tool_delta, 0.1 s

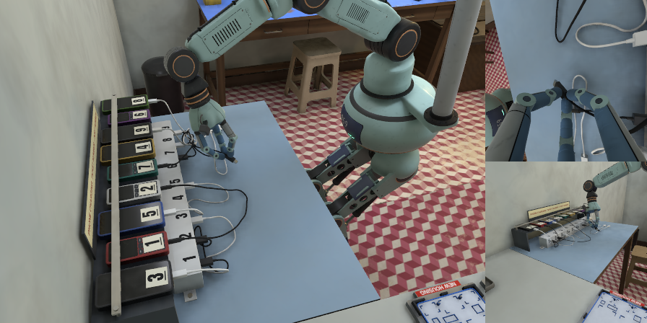R -50 615 732, 37 91 -17, -83 41 38, 6, tips 0 -16 147, 8 5 147, -6 5 146. Base. Camera 672, 0 66 75, 100 0 0

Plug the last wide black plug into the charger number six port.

R503500500501502507494t500502499i488497494m509498496 B500500500
